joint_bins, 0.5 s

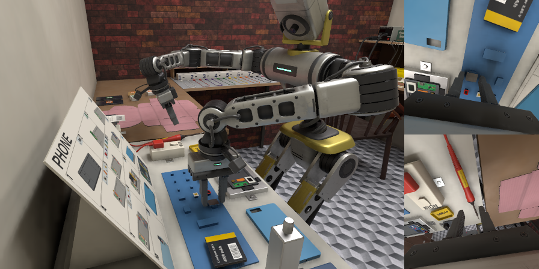R joints 93 30 -93 75 -71 102 -127, 465 -157 87, -34 4 -94, -11 -99 0, 33. L joints 99 44 -112 85 99 -76 -58, 506 255 24, 0 0 -100, 99 -11 0, 33. Torso joints 318. Base. Camera 743 719 409, -38 -84 -39, -91 41 0

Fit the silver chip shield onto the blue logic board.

128 128 128 128 128 128 128 77 128 128 128 128 128 128 128 64 128 128 128 128
